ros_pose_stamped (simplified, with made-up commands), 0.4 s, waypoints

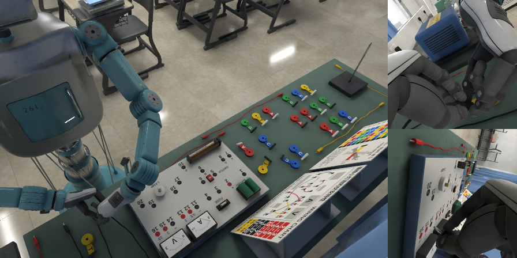R 490 1 130, 76 29 -58, -35 94 0, 1, tips 16 34 125, 16 57 126, 6 44 67. L 508 7 144, -16 -23 -96, -22 96 -19, 5, tips 16 -35 124, 24 -55 126, 7 -56 126. Base. Camera 963 14 1026, -52 38 -77, 59 81 1
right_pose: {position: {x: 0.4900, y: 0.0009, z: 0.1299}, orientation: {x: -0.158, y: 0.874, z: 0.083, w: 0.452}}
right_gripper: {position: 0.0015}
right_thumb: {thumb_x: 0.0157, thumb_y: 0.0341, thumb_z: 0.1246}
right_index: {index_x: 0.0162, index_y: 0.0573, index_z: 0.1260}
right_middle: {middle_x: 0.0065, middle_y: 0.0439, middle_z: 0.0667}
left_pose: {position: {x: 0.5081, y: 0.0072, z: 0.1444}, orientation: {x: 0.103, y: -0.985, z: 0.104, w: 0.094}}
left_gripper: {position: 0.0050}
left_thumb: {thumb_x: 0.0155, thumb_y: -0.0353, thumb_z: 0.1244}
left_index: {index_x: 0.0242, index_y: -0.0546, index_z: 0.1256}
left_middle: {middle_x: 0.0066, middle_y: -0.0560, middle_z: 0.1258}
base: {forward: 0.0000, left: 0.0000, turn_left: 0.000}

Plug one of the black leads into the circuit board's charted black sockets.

right_pose: {position: {x: 0.4899, y: 0.0011, z: 0.1300}, orientation: {x: -0.159, y: 0.874, z: 0.083, w: 0.452}}
right_gripper: {position: 0.0033}
right_thumb: {thumb_x: 0.0157, thumb_y: 0.0322, thumb_z: 0.1245}
right_index: {index_x: 0.0162, index_y: 0.0583, index_z: 0.1260}
right_middle: {middle_x: 0.0064, middle_y: 0.0438, middle_z: 0.0675}
left_pose: {position: {x: 0.5081, y: 0.0070, z: 0.1441}, orientation: {x: 0.103, y: -0.985, z: 0.105, w: 0.094}}
left_gripper: {position: 0.0000}
left_thumb: {thumb_x: 0.0164, thumb_y: -0.0451, thumb_z: 0.1216}
left_index: {index_x: 0.0229, index_y: -0.0498, index_z: 0.1237}
left_middle: {middle_x: 0.0064, middle_y: -0.0502, middle_z: 0.1225}
